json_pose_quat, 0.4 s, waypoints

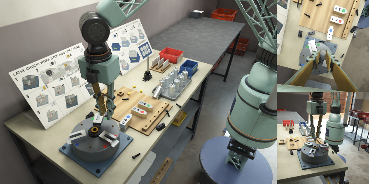R 544 696 166, -1 -2 -100, -99 -16 2, 25. Base. Camera 94 1133 701, 45 -67 -58, -83 -56 1
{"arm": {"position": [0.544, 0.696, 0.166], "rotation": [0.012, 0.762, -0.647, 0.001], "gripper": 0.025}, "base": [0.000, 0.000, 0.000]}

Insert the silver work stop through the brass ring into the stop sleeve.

{"arm": {"position": [0.560, 0.761, 0.162], "rotation": [0.004, 0.792, -0.610, 0.000], "gripper": 0.013}}
